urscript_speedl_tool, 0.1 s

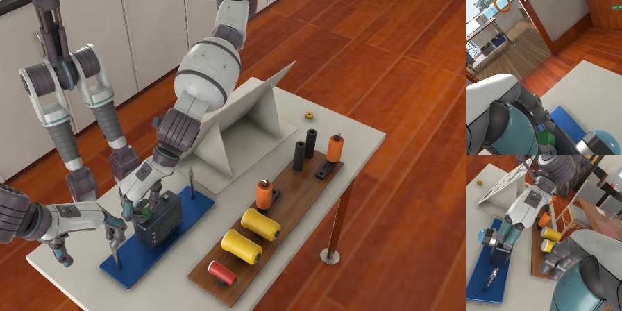R -304 817 558, 0 100 0, 84 0 55, 77, tips 22 9 153, 34 107 155, 9 106 155. L -229 930 749, 1 100 0, 77 0 64, 17, tips 22 -38 153, 34 -75 154, 9 -76 153. Base. Camera 1080, 0 70 71, 100 0 0

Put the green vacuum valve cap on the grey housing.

speedl(in_tool([0.000, 0.000, 0.000, 0.00, 0.00, 0.00]), a=5) # right
rq_move(90) # right
set_thumb([0.000, 0.000, 0.000]) # right
set_index([0.000, 0.000, 0.000]) # right
set_middle([0.000, 0.000, 0.000]) # right
speedl(in_tool([0.003, 0.004, 0.003, 0.00, 0.04, 1.47]), a=5) # left
rq_move(251) # left
set_thumb([0.004, 0.015, 0.002]) # left
set_index([0.000, 0.000, 0.000]) # left
set_middle([0.000, 0.000, 0.000]) # left
set_base([0.000, 0.000, 0.00])
